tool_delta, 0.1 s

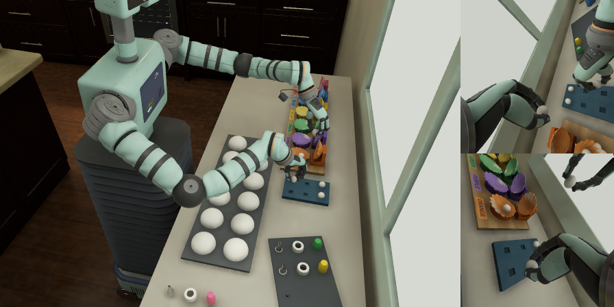R 211 864 859, 2 100 -4, 95 -1 32, 15, tips 13 23 105, 18 51 105, 4 51 106. L 282 740 957, 5 100 3, -69 1 72, 15, tips 13 -24 105, 18 -53 105, 4 -52 105. Base. Camera 1811, 0 66 75, 100 1 0

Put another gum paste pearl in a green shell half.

R506489497501500500485t500505499i500498499m500498498 L500500500500500500485t500496499i500503499m500501500 B500500500
